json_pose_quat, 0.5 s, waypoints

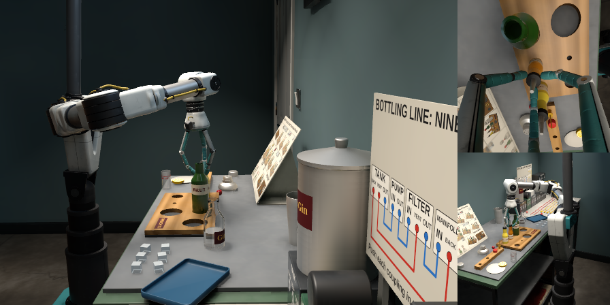R 497 -222 143, 7 0 -100, -74 68 -5, 27, tips 0 -20 198, 16 12 199, -17 10 199. Base. Camera 616 -1605 481, -2 98 -19, 100 2 -2
{"arm": {"position": [0.497, -0.222, 0.143], "rotation": [0.031, -0.403, 0.915, -0.012], "gripper": 0.027, "thumb": [0.000, -0.020, 0.198], "index": [0.016, 0.012, 0.199], "middle": [-0.017, 0.010, 0.199]}, "base": [0.000, 0.000, 0.000]}

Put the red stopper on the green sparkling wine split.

{"arm": {"position": [0.497, -0.222, 0.146], "gripper": 0.041, "thumb": [0.000, -0.027, 0.199], "index": [0.024, 0.014, 0.200], "middle": [-0.023, 0.013, 0.200]}}
